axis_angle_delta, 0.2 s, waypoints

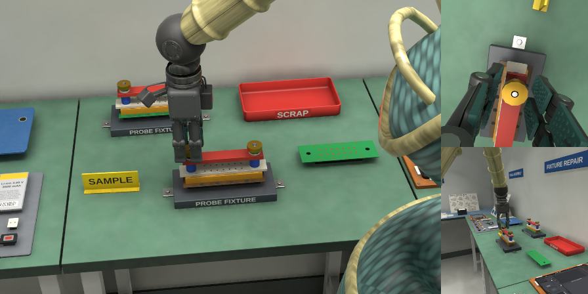R 710 -43 114, 0 0 -100, 80 -60 0, 37. Camera -243 524 963, 66 -44 -61, -57 -82 -3

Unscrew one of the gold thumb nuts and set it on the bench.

position: 0.0 0.0 0.0; rotation: 0.00 0.00 1.00 18.7; gripper: 2.1
